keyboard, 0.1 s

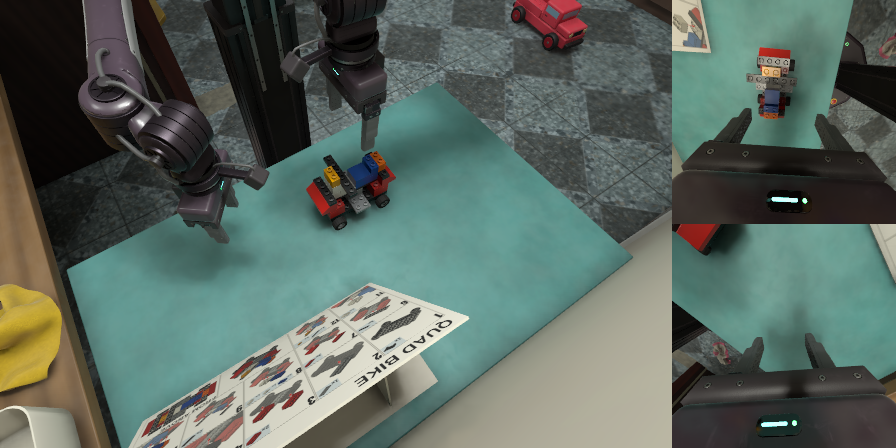R -199 548 307, 0 100 1, -10 1 -100, 59. L 14 451 430, 0 100 -1, -49 1 87, 92. Base. Camera 644, -2 88 47, 100 2 0

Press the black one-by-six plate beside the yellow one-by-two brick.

L> d9 r4 w19 x32
